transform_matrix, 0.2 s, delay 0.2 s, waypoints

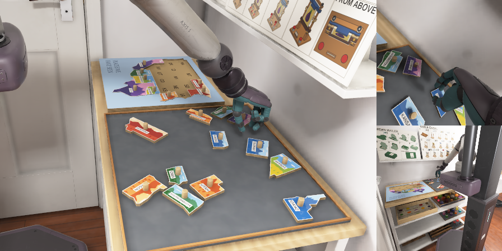R 658 -199 54, 9 -1 -100, 99 7 9, 20, tips 15 29 124, 24 65 125, 6 64 125, -10 41 66, -21 39 59. Base. Camera 165 -879 511, 37 79 -49, 92 -39 6
matrix: -0.071 0.994 0.086 0.658 0.997 0.072 -0.005 -0.199 -0.012 0.086 -0.996 0.054; gripper: 0.020; thumb: 0.015 0.029 0.124; index: 0.024 0.065 0.125; middle: 0.006 0.064 0.125; ring: -0.010 0.041 0.066; little: -0.021 0.039 0.059
base: 0.000 0.000 0.000

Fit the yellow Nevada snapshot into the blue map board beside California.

matrix: -0.057 0.994 0.092 0.679 0.998 0.058 -0.004 -0.286 -0.009 0.091 -0.996 0.055; gripper: 0.021; thumb: 0.015 0.030 0.124; ring: -0.010 0.040 0.065
